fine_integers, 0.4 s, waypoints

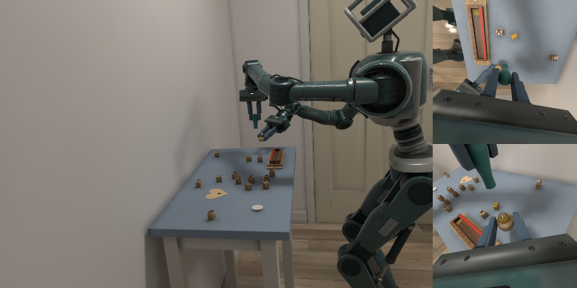R 518 5 80, 50 74 -46, 83 -56 0, 32. L 535 47 177, 1 0 -100, 100 -3 1, 25. Base. Camera 51 1494 503, 41 -87 -27, -91 -40 -10
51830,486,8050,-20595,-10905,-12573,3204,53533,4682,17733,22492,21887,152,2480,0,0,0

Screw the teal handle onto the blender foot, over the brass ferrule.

50927,32,8740,-21304,-9995,-13057,10,52066,272,16989,20077,24231,100,28,3,-9,1
